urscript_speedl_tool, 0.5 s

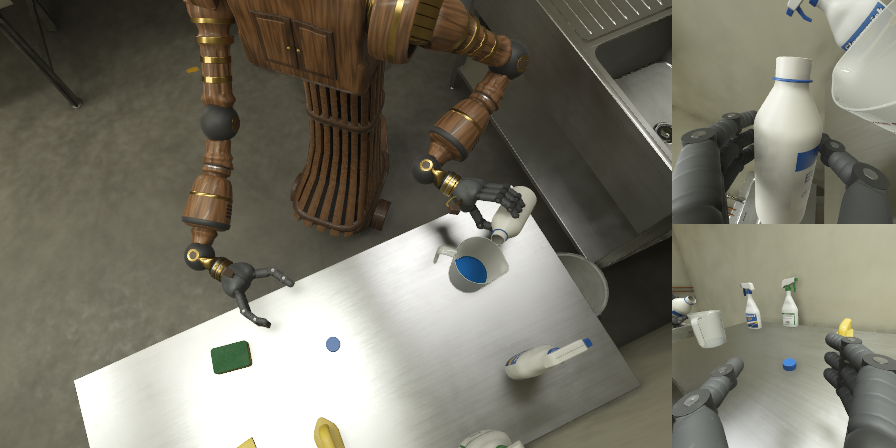R -202 1172 239, 86 0 -52, -52 0 -86, 94, tips 0 -57 145, 23 55 147, 0 55 147, -23 55 147. L 366 1120 428, 81 0 -58, -24 91 -33, 63, tips 0 44 145, 23 -36 146, 0 -36 146, -23 -36 146. Camera 2191, -4 94 35, 100 5 0

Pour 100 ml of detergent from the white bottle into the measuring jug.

speedl(in_tool([0.000, 0.000, 0.000, 0.00, 0.00, 0.00]), a=5) # right
rq_move(65) # right
set_thumb([0.000, 0.000, 0.000]) # right
set_index([0.000, 0.000, 0.000]) # right
set_middle([0.000, 0.000, 0.000]) # right
set_ring([0.000, 0.000, 0.000]) # right
speedl(in_tool([0.000, 0.000, 0.000, 0.00, 0.00, 0.00]), a=5) # left
rq_move(159) # left
set_thumb([0.000, 0.000, 0.000]) # left
set_index([0.000, 0.000, 0.000]) # left
set_middle([0.000, 0.000, 0.000]) # left
set_ring([0.000, 0.000, 0.000]) # left
